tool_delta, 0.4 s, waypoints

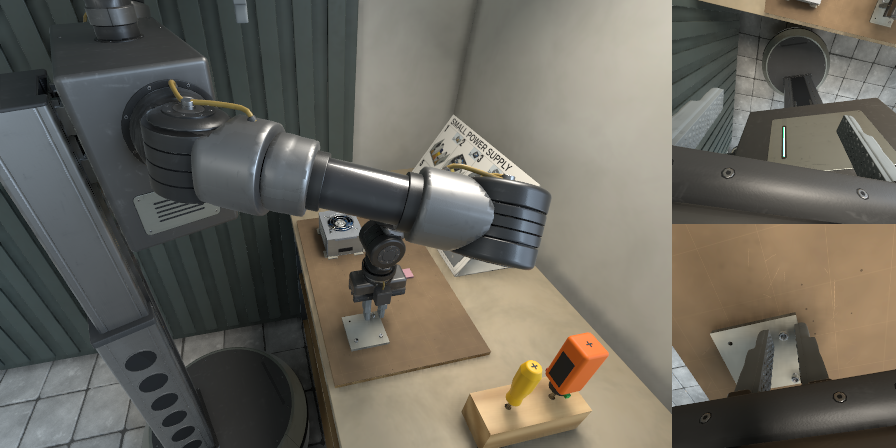R 89 666 525, 0 100 0, 98 0 22, 22. L -176 110 786, 0 100 0, 20 0 -98, 110. Base. Camera 703, 0 62 79, 100 -1 0

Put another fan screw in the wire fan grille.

R500500501500500500485 L500500500 B500500500
